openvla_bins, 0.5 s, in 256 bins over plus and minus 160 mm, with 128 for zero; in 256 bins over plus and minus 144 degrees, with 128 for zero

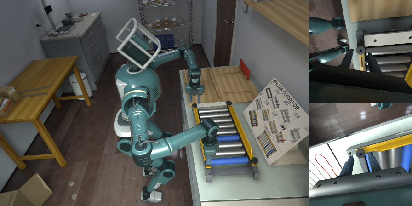R 258 267 1005, 12 79 61, 7 -62 79, 42. L 265 -13 1365, 11 78 61, 94 12 -33, 43. Base. Camera 972, -12 -79 -61

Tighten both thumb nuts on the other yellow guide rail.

131 147 142 128 125 126 97 130 143 139 128 131 130 99 128 128 128
